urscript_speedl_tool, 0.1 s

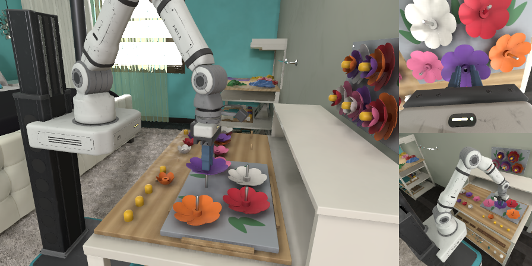R 24 288 603, -1 100 0, -29 0 -96, 21. Base. Camera 1148, 0 32 95, 100 -1 0

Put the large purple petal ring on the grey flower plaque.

speedl(in_tool([0.004, 0.000, 0.045, 0.00, 0.00, 0.00]), a=5)
rq_move(228)
set_base([0.000, 0.000, 0.00])
